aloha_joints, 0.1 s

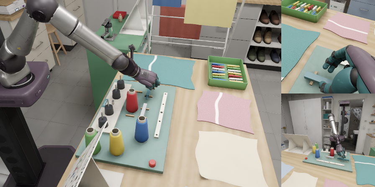R joints 20 44 26 97 67 3 -53, 661 77 958, 9 46 -88, 98 -20 0, 26, tips 15 26 124, 23 67 125, 6 67 125, -10 40 66, -22 39 60. Torso joints 714. Base. Camera 621 -857 1637, 0 78 -62, 100 1 1
[0.350, 0.768, 0.447, 1.685, 1.168, 0.045, -0.919, 0.27, 0.015, 0.026, 0.124, 0.023, 0.067, 0.125, 0.006, 0.067, 0.125, -0.010, 0.040, 0.066, -0.022, 0.039, 0.060, 0.714, 0.000, 0.000, 0.000]

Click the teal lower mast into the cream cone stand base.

[0.400, 0.821, 0.519, 1.680, 1.143, -0.004, -0.958, 0.27, 0.015, 0.026, 0.124, 0.023, 0.068, 0.125, 0.007, 0.067, 0.125, -0.010, 0.040, 0.067, -0.021, 0.039, 0.060, 0.714, 0.000, 0.000, 0.000]
